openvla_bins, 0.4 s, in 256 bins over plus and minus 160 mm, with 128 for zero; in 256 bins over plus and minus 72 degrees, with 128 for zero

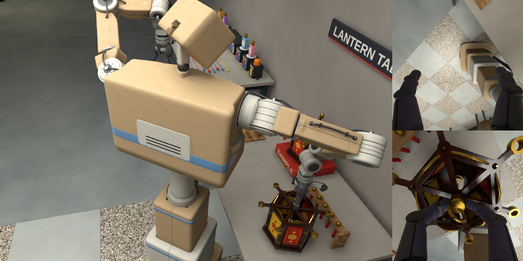R 409 296 1288, -2 79 61, -41 56 -73, 23, tips 0 -20 146, 0 20 146. L -148 -267 1448, -3 79 62, 90 29 -33, 126, tips 0 75 146, 0 -74 147. Base. Camera 1231, 2 -79 -62

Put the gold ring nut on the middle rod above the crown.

128 131 130 128 128 128 16 128 128 128 128 129 128 128 128 128 128 128 128 255 128 128 128 128 128 128 128 128 128
